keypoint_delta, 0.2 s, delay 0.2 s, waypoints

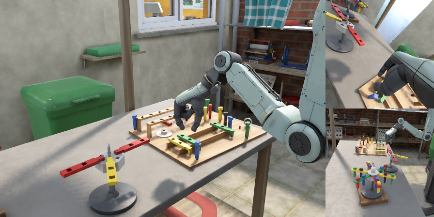R 82 417 955, 1 100 3, -92 0 40, 10, tips 19 35 148, 21 77 150, 8 52 89, -14 48 80. Base. Camera 582, -1 34 94, 100 2 0

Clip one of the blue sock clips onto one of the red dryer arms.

R539539536503499495493499495t500501500i500500500m500499499r500500499 B500500500
